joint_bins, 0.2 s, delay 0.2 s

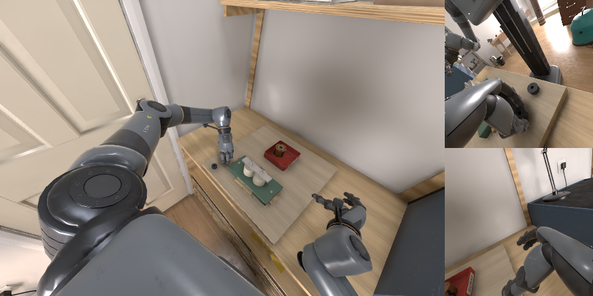R joints -3 40 -46 132 -34 -77 140, 492 -145 169, 70 41 -58, 50 -87 0, 85, tips 17 -4 124, 28 97 125, 6 97 124, -13 40 67. L joints 62 57 -92 51 -48 86 41, 525 303 42, -1 0 -100, 70 72 0, 23, tips 17 -26 124, 25 -67 125, 6 -65 125, -13 -40 67. Torso joints 677. Base. Camera 117 43 641, 57 37 -73, 55 -84 0

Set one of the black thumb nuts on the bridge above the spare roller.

128 128 128 128 128 128 128 225 128 128 128 128 128 128 128 128 128 128 128 128 128 128 128 128 128 128 128 15 129 120 126 127 131 127 128 130 127 128 128 126 128 128 128 128
